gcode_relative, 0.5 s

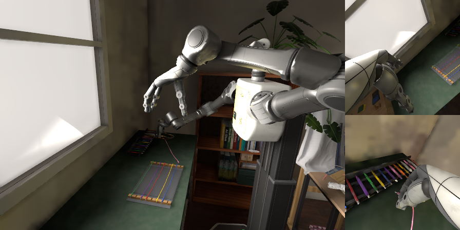R 599 -477 89, 27 9 -96, 33 -94 0, 0, tips 18 43 122, 20 58 123, 7 49 68, -11 46 61. L 482 380 548, 0 0 -100, -94 34 0, 104, tips 9 10 133, 25 -112 135, 6 -113 135, -11 -113 131. Base. Camera 451 1007 718, 2 -96 -29, -100 -3 2

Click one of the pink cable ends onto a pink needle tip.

T1 G91 G1 X-13.7 Y-136.2 Z-30.6 A0.4 B1.1 C-22.1 S0.0
T2 G91 G1 X0.0 Y-0.4 Z0.1
